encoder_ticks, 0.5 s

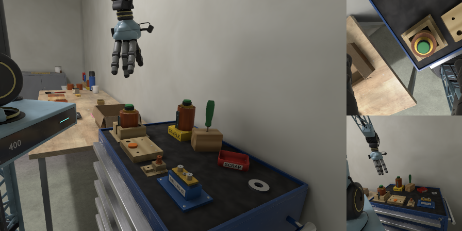R joints -66 -6 -12 127 -2 45 150, 349 379 297, 15 19 -97, -8 -98 -20, 152, tips 0 -93 176, 30 125 157, 0 91 178, -30 125 157. Torso joints 583. Camera 556 -480 339, -3 96 -27, 100 5 7
1301,1980,1911,3488,2025,2565,3754,152,0,-93,176,30,125,157,0,91,178,-30,125,157,583

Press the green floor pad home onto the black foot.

done
